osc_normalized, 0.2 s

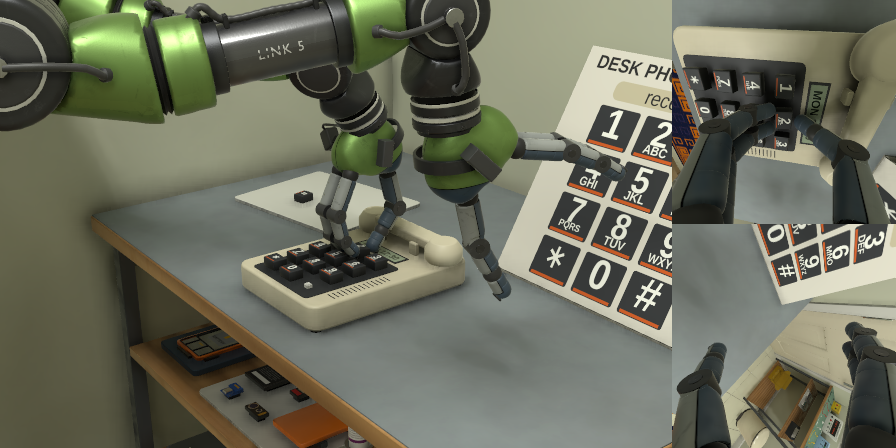R 534 -300 1011, 72 -12 -68, 67 -12 73, 126, tips 0 -75 146, 12 74 147, -12 74 147. L 479 7 895, -13 -5 -99, 98 16 -14, 20, tips 0 20 146, 12 -18 146, -12 -17 146. Base. Camera 23 -1002 1339, 36 86 -35, 92 -40 -3

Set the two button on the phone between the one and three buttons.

[0.000, 0.000, 0.000, 0.000, 0.000, 0.000, -1.00, 0.000, 0.000, 0.000, 0.000, 0.000, 0.000, 0.000, 0.000, 0.000, 0.000, 0.003, 0.004, 0.000, 0.000, 0.000, 0.62, 0.000, 0.000, 0.000, 0.000, -0.008, 0.003, 0.000, -0.008, 0.003, 0.000, 0.000, 0.000]
